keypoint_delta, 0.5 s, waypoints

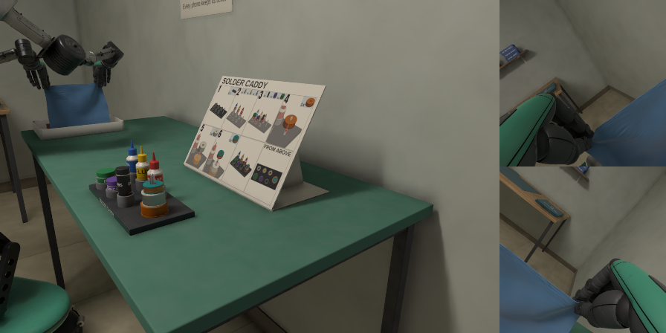R -666 136 1606, -27 92 29, -59 -39 71, 0, tips 14 46 124, 22 52 126, 2 48 126, -13 47 122, -28 49 109. L -833 134 1489, -6 92 39, 39 38 -84, 0, tips 15 -44 124, 23 -51 126, 6 -49 126, -13 -47 122, -27 -49 109. Base. Camera 334, 0 30 95, 100 0 0

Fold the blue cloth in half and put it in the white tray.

R484522523507504492502501499t505533482i496477489m503490494r500501500l500500500 L486523524500502494499503494t505466481i495522490m499512494r500500500l500500500 B500500500
